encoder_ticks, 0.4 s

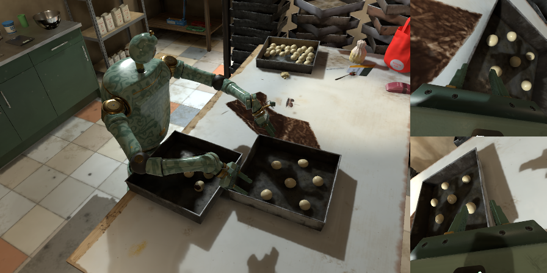R joints 80 34 -69 69 -140 49 31, 765 -226 155, 75 21 -62, 5 -96 -27, 49. L joints 77 25 -61 67 62 -73 -103, 748 196 132, 65 -6 -76, 21 -94 26, 49. Torso joints 260. Base. Camera 1061 -1047 1211, -39 65 -66, 89 46 -6
2956,2439,1258,2829,456,2603,2395,49,2919,2334,1354,2812,2749,1222,877,49,260,0,0,2048

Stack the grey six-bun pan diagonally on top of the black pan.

2993,2359,1164,2745,334,2705,2393,49,2929,2317,1306,2728,2681,1340,651,49,260,0,0,2048
